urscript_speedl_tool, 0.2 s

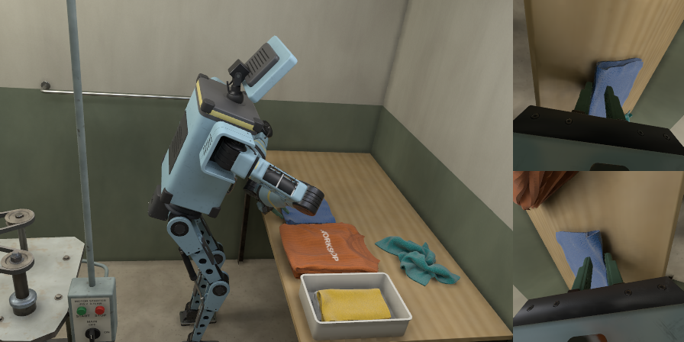R 245 1150 1763, 71 68 15, -67 73 -13, 24. L 211 1154 1947, 72 69 10, 68 -73 12, 24. Base. Camera 1981, 5 47 88, 99 -11 0

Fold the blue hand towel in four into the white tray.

speedl(in_tool([0.002, 0.018, -0.038, -0.23, -0.02, 0.02]), a=5) # right
rq_move(200) # right
speedl(in_tool([-0.001, -0.017, -0.042, 0.23, 0.01, 0.00]), a=5) # left
rq_move(200) # left
set_base([0.000, 0.000, 0.00])
